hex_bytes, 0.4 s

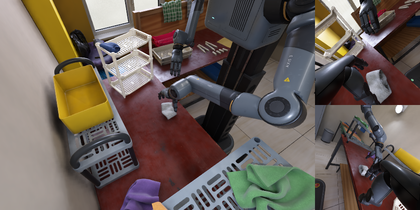R 111 611 815, -5 97 -25, -21 -25 -94, 52, tips 17 13 124, 27 81 125, 6 81 125, -16 81 121. L 52 650 587, 0 100 0, 45 -1 -89, 96, tips 17 13 122, 29 -106 123, 6 -107 124, -18 -107 121. Base. Camera 743, -2 75 66, 100 3 0

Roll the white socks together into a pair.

8008008008008008007508008008008008008008008008008008008008647078FD6657D89D1000800800800800800800800800800800800800800800800
